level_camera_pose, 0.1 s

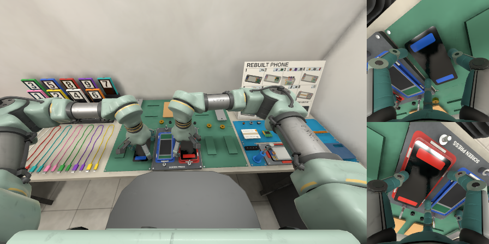R 1 485 294, 1 100 0, -100 1 -4, 88, tips 0 -52 147, 45 27 147, -45 26 146. L -176 497 285, 0 100 1, -100 0 -4, 92, tips 0 54 147, 47 -27 147, -47 -27 146. Base. Head 0 48. Camera 517, 0 75 67, 100 0 0
R500621323501600500400501496088t500500500i500500500m500500500 L456624321500600501400500496092t500500500i500500500m500500500 B500500500 E500500

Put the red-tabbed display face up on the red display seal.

R501620323m499500500
